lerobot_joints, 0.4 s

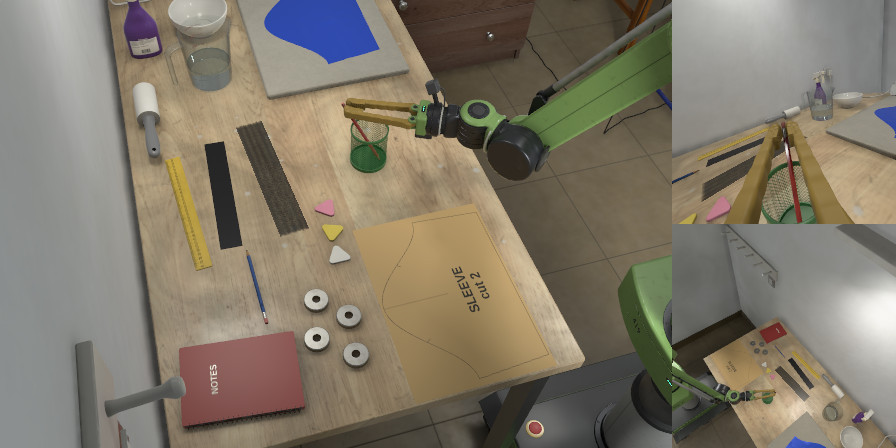R joints 54 30 150 86 25 -86, 608 -594 148, 87 -49 -4, -49 -87 1, 6. Torso joints 185. Camera 931 426 1163, -16 -58 -80, -96 27 0
{"j1.pos": 54.2, "j2.pos": 30.1, "j3.pos": 150.2, "j4.pos": 85.9, "j5.pos": 25.1, "j6.pos": -86.3, "grip.pos": 6, "t1.pos": 184.9}

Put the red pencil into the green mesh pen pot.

{"j1.pos": 54.1, "j2.pos": 30.1, "j3.pos": 150.2, "j4.pos": 85.3, "j5.pos": 25.1, "j6.pos": -86.1, "grip.pos": 8, "t1.pos": 184.9}
